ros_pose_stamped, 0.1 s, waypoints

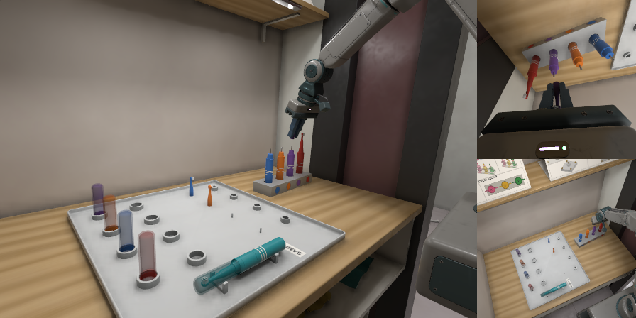R 650 -115 195, 40 -8 -91, 18 98 0, 12. Base. Camera 102 627 284, 73 -65 -21, -66 -75 3
pose: {position: {x: 0.6500, y: -0.1148, z: 0.1945}, orientation: {x: 0.090, y: 0.974, z: -0.021, w: 0.206}}
gripper: {position: 0.0119}
base: {forward: 0.0000, left: 0.0000, turn_left: 0.000}

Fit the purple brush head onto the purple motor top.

pose: {position: {x: 0.6530, y: -0.1208, z: 0.1844}, orientation: {x: 0.087, y: 0.974, z: -0.020, w: 0.207}}
gripper: {position: 0.0000}
base: {forward: 0.0006, left: 0.0000, turn_left: 0.000}
